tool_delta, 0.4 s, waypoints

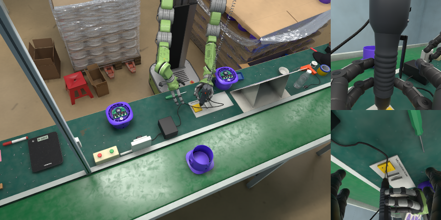R 191 1243 928, 52 86 -5, 8 1 100, 126, tips 18 -74 147, 18 74 147, -18 74 147, -18 -74 147. L 338 1261 915, -27 1 -96, -96 -4 27, 65, tips 18 57 149, 18 -25 146, -18 -25 145, -18 19 146. Base. Camera 1400, 6 84 54, 100 -8 0

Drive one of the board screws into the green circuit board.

R497499495t500500500i500500500m500500500r500500500 L502501500500499500486t500501499i500512497m500547472r500452466 B500500500
